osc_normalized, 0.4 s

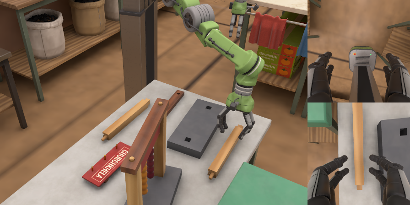R 479 -633 72, -5 -23 -97, -98 22 0, 52, tips 18 -34 147, 18 34 147, -18 34 147, -18 -34 147. L 383 68 159, 0 0 -100, 0 -100 0, 126, tips 18 74 147, 18 -74 147, -18 -74 147, -18 74 147. Base. Camera 513 -1606 873, -27 77 -59, 95 32 -1

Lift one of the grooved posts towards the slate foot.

[0.001, -0.002, -0.094, -0.011, -0.002, 0.000, 0.31, 0.000, 0.031, 0.000, 0.000, -0.033, 0.000, 0.000, -0.033, 0.000, 0.000, 0.033, 0.000, 0.000, 0.000, 0.000, 0.000, 0.000, 0.000, -1.00, 0.000, 0.000, 0.000, 0.000, 0.000, 0.000, 0.000, 0.000, 0.000, 0.000, 0.000, 0.000, 0.000, 0.000, 0.000]
